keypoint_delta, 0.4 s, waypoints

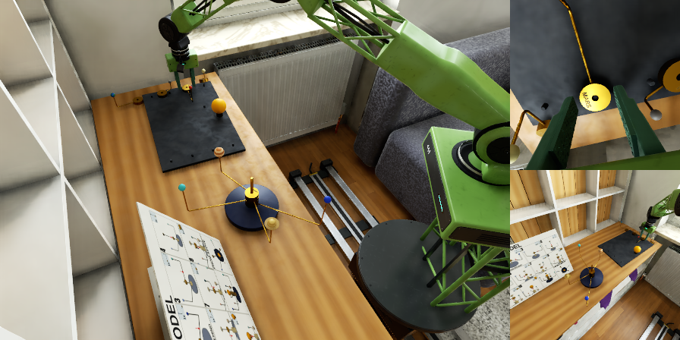R -267 757 1110, 0 100 0, -93 0 -36, 46. Base. Camera 786, 1 75 66, 100 -1 0

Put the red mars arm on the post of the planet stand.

R500514501500500500500499500 B500500500
